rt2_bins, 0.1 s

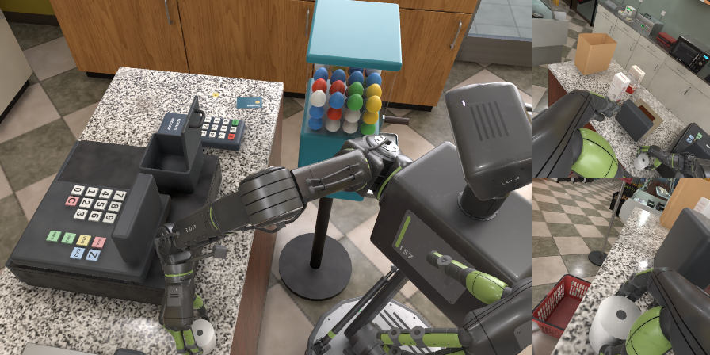R 516 -209 45, -8 35 -93, 73 66 18, 57, tips 15 9 124, 24 82 125, 6 81 125, -10 40 66, -21 39 59. L 338 80 534, 19 -80 -57, -95 -29 9, 96, tips 15 12 123, 21 -106 124, 4 -106 125, -13 -107 122, -28 -104 102. Camera 595 151 1019, -36 -51 -78, -81 59 0

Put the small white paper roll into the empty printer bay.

0 128 128 128 128 128 128 148 128 134 127 128 126 128 128 125 127 128 128 126 128 128 126 128 128 128 128 128 128 0 128 128 128 128 128 128 128 128 128 128 128 128 128 128 128
